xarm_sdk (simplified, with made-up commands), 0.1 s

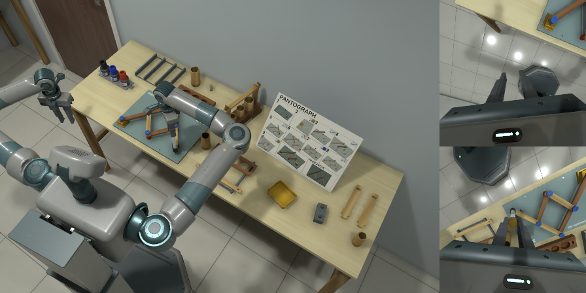R 547 9 196, 0 0 -100, 66 75 0, 25. L 389 463 203, 0 1 -100, 35 -94 -1, 36. Base. Camera -230 -610 1534, 50 24 -83, 44 -90 0
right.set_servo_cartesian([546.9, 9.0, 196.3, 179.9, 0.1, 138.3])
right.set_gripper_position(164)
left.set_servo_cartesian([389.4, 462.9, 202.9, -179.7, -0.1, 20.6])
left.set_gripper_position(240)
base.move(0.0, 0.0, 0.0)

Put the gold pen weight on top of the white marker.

right.set_servo_cartesian([547.5, 8.6, 175.7, 179.8, 0.1, 138.3])
right.set_gripper_position(1)
left.set_servo_cartesian([389.6, 462.6, 202.9, -179.7, -0.1, 20.6])
